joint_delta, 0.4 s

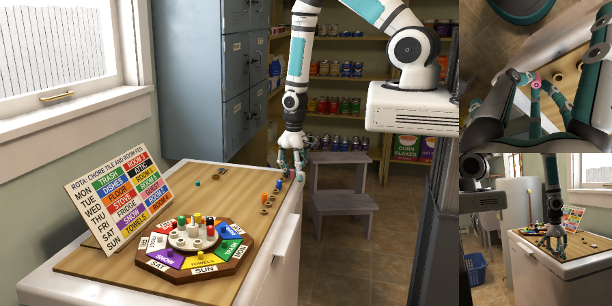R joints 18 46 129 0 5 -23, 397 -110 44, 0 0 -100, 100 8 0, 15, tips 0 -14 147, 112 -36 130, 10 14 147, -10 13 147, -112 -36 130. Torso joints 861. Base. Camera 162 1226 568, 31 -89 -32, -94 -33 -1

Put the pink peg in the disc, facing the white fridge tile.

R467440523496538527485t500509495i490503508m496495496r505494496l510503508
